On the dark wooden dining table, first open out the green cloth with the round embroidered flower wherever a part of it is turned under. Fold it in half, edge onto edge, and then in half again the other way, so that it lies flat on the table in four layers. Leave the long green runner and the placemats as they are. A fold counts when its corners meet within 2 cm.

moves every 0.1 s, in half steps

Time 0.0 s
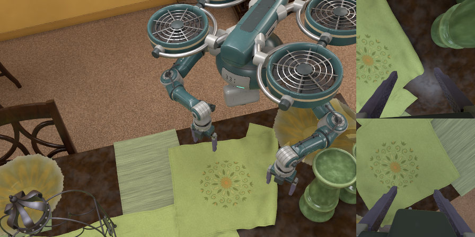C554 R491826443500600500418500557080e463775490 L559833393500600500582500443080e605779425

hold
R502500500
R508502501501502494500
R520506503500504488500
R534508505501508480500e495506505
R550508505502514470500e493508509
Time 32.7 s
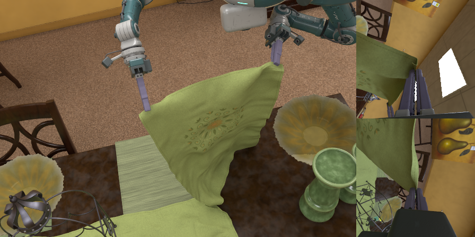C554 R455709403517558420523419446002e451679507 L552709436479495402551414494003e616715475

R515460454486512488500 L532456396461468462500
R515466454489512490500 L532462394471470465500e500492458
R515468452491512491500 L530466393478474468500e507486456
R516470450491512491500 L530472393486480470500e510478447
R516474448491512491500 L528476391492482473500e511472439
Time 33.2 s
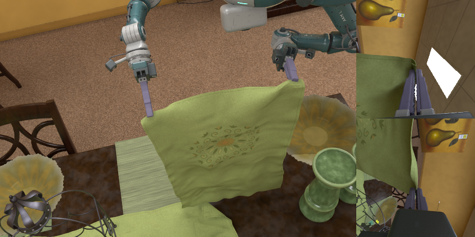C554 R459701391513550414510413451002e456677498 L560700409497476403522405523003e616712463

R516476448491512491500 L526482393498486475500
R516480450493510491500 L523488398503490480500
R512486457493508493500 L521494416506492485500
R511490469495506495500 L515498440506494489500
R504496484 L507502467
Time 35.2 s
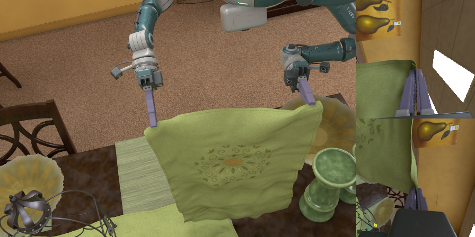C554 R462697380510544411501410456002e465675488 L565697387501478402507403522003e619704451

hold
hold
hold
hold
hold
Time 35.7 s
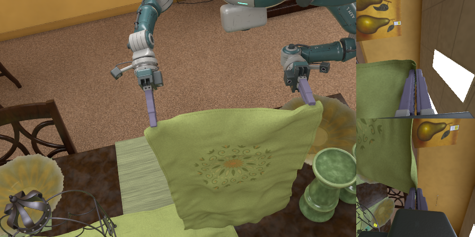C554 R462697380510544411501410456002e465675488 L565697387501478402507403522003e619704451

hold
hold
hold
hold
hold
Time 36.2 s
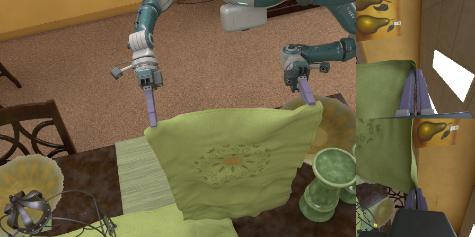C554 R462697380510544411501410456002e465675488 L565697387501478402507403522003e619704451

hold
hold
hold
hold
hold
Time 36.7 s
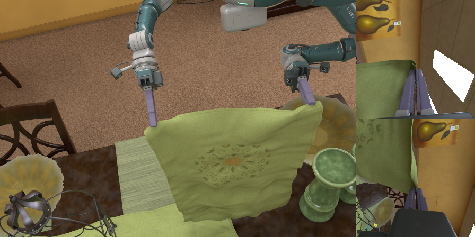C554 R462697380510544411501410456002e465675488 L565697387501478402507403522003e619704451

hold
hold
hold
hold
hold
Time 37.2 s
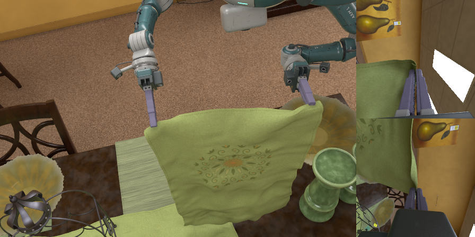C554 R462697380510544411501410456002e465675488 L565697387501478402507403522003e619704451

R502514516506502503500 L497514518503496496500
R501534535511504506500 L494532538507492493500
R497556558515504508500 L493554560513490492500
R497568572515504508500e449520557 L495566572517492492500
R496576580515504506500e454526564 L494574580525496498500
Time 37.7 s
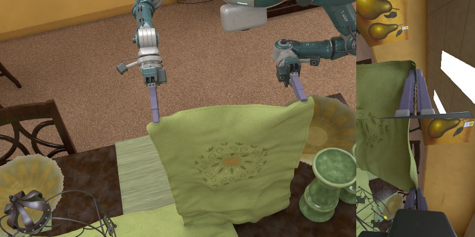C554 R462708393504553416505416447002e457678497 L563709400506488401501401512003e616711458

R496578582514502502500e462530565 L494576580530500500500
R494578582512500500500 L494578580534500503500e496522568
R494580584512498498500 L496578582536500503500e497518572
R496578582512498498500 L494578582536500503500e497514576
R496578582512498498500 L494578580536502503500e499508575
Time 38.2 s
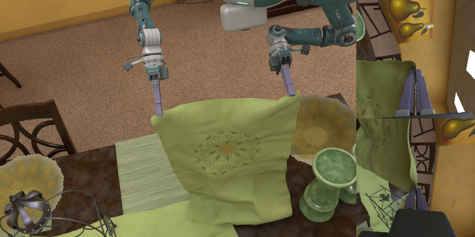C554 R460726412504561421505421439002e449686514 L562726419505515401503401485003e614716475

R496578580516498498500 L494580582538502504500
R494582582522500499500 L494580584538504506500
R494582584526500502500 L494582584539504508500
R495582584527502506500 L494582584539506510500
R495582586529502508500 L495584586543508512500
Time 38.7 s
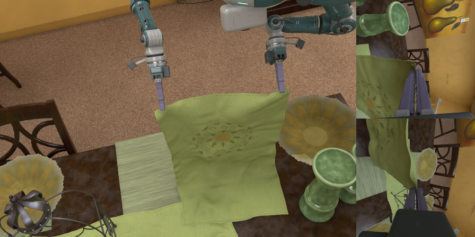C554 R459747433503575434506434425002e447689526 L560747440500547412507412453003e615715488

R495582586531502509500 L495582584545508513500
R493582586533502507500 L495582584549506507500
R493582586533502507500 L493582586552502502500
R493582586534502505500 L493584586553500496500e486506510
R493582586534502503500 L493584586550498493500
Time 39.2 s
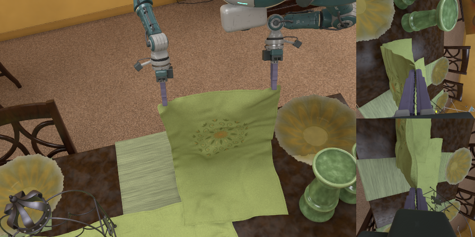C554 R458768455497590457508457410002e448692531 L559768462495579438509439421003e617713492

R494582584532502501500 L494582584545500495500
R495582584530500500500 L494580584541500496500
R495580584530500502500 L494580584535500499500
R495578586528500502500 L493578586532500501500
R493572588526502502500 L495574588528500502500
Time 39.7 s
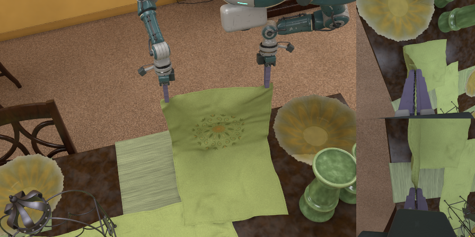C554 R456789477495598482507483402002e451697531 L557789484498595468508468406003e611716496

R493570590524502502500 L495570590526502502500
R494566594522500501500 L494566596524502502500
R494562594520500501500 L494560596522500501500
R493560600520500503500 L493558600520500501500
R494556596518500503500 L494556596518500503500
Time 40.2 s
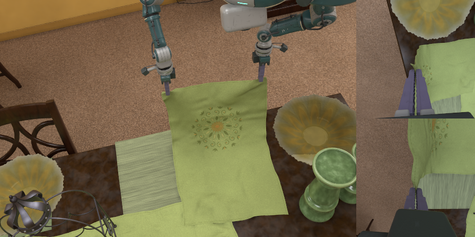C554 R454807503493600503507504400002e454703535 L555807510496599488508488401003e603717502

R494550596514500502500 L494552596516502502500
R493544590512502500500 L493546590514502500500
R495534576510500501500 L495534576510500500500
R496524554508500501500 L498524556508500499500
R498512528 L502512529
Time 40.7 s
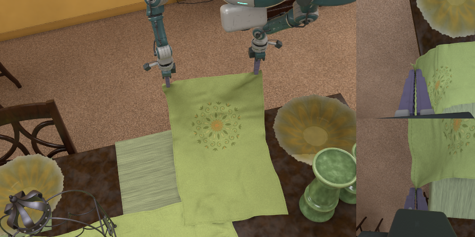C554 R453816522493599512506513401002e458707539 L554817529495600497507497400003e590718508

R499504510 L501506508
hold
L500500500
hold
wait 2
R500480488502500500500 L501482490510500500500
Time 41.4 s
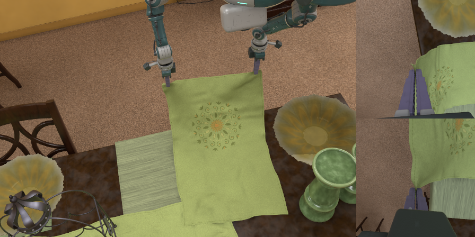C554 R453817523493599512506513401002e458707539 L554817530496600497507498400003e588718508

R500458476506500503500 L503460478518500499500
R499438465508500503500 L503438464526500500500e578500463
R502428462510500503500 L502426462530500500500e572500452
R501418456512500500500e470462481 L502416458533502499500
R501412454514500498500 L503412456533502499500
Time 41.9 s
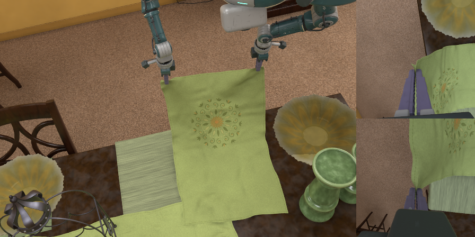C554 R453803515490598517506518402002e452700538 L555804523496599516508517402003e605717499

R501410454515500494500 L501408454533502499500
R503410452512502490500 L503408452533502499500
R503410452506502489500 L503408454531502497500
R503408452500502488500 L503408452531502495500
R503410454494502489500 L503408452531502493500
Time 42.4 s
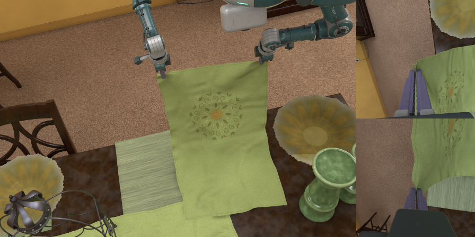C554 R454778502498597525507525403002e447691534 L555778510498589545507545411003e612718486

R503410452491502491500 L503408452532502491500e482512443
R503408452489500490500 L505406452532502489500e477510422
R503408452487500492500 L505408452530504490500e478502406
R503408452487502490500 L503408450526502492500e483492398
R505410454490502488500 L503410450519502493500e487480399
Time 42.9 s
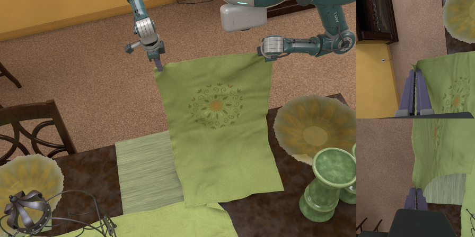C554 R454754490505599515508514401002e443681534 L556755498505576565508565424003e608719467

R504424460494502489500 L504422458513500496500e493474414
R502444470497500491500 L504440470510500498500e497474437
R501468482499500494500 L502466484e499484464
L499486494
R500498500
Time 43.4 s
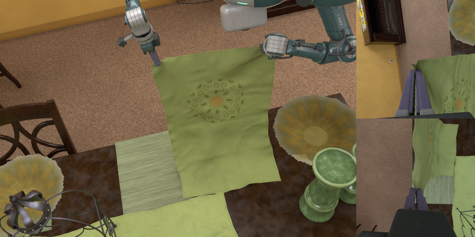C554 R455742483512599511508510401002e442677532 L557742491506571570509570429003e607714453

hold
hold
hold
R500504500 L500502500
R500510500e500506500 L500508500e500508498
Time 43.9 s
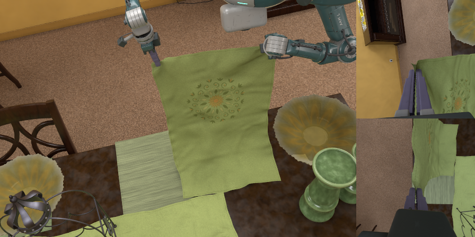C554 R455742483512599511508510401002e442677532 L557742491506571570510570429003e607714453

R500518500e500516500 L500518500e500518498
R500526500e500526500 L500528500e500528498
R500534500e500536500 L500536500e500536500
R500544500e500542500 L500544500e502542500
R500550500e500546500 L500550500e502544502
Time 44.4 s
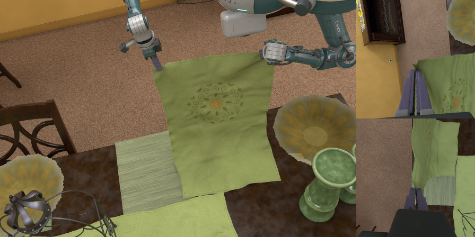C554 R455749483512599511508511401002e442685531 L557749491506571570510570429003e607721453

R500552500e500546500 L502552500e502544502
R500550500e500548500 L502550500e502546502
R500548500e500546500 L500548500e500546500
R500546500e500546500 L500546500e500546500
R500544500e500544500 L500544500e500544500
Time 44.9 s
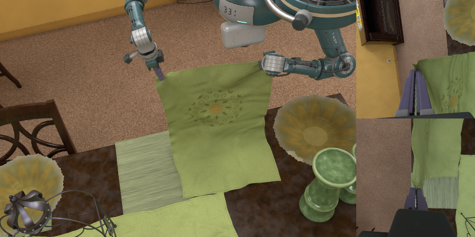C554 R455762483512599512508511401002e443697531 L557762491506571570510570429003e607733453

R500542500e500544500 L500542500e500544500
R500544500e500544500 L500544500e500544500
R500542500e500542500 L500542500e500544500
R500544500e500544500 L500544500e500544500
R500542500e500544500 L500542500e500544500
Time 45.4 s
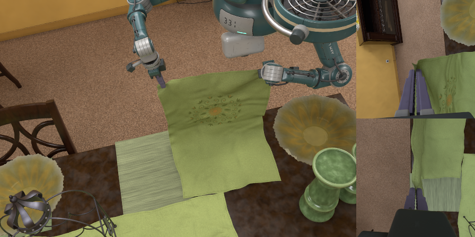C554 R455774483512599511508511401002e443708531 L557774491506571570510570429003e607744453

R500540500e500544500 L500542500e500544500
R500542500e500544500 L500542500e500544500
R500544500e500544500 L500542500e500544500
R500544500e500544500 L500544500e500542500
R500542500e500542500 L500542500e500542500
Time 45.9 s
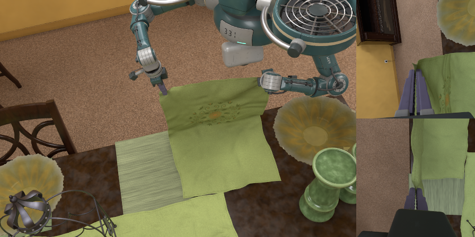C554 R455785483512599511508511401002e443719531 L557785491506571570510570429003e607756453

R500542500e500542500 L500542500e500542500
R500540500e500540500 L500540500e500542498
R500540500e500540500 L500540500e500542498
R500544500e500542500 L500544500e500544500
R500546500e500546500 L500546500e500544500
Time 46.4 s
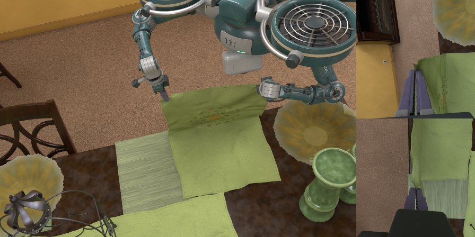C554 R455796483512599511508511401002e443730531 L557796491506571570510570429003e607766453

R500544500e500546500 L500544500e500544500
R500542500e500544500 L500542498e500544500
R500544500e500544500 L500544498e500544500
R500542500e500542500 L500542500e500544500
R500538500e500540500 L500538500e500544498
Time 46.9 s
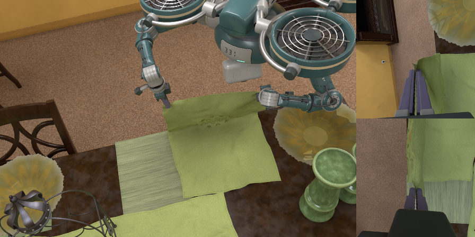C554 R455807483512599511508511401002e443741531 L557807491506571570510570429003e607778453

R500530500e498538502 L500530500e498544498
R500520500e500526502 L500520500e498530498
R500510498e500514500 L500510500e498514500
L500504500
R500502500
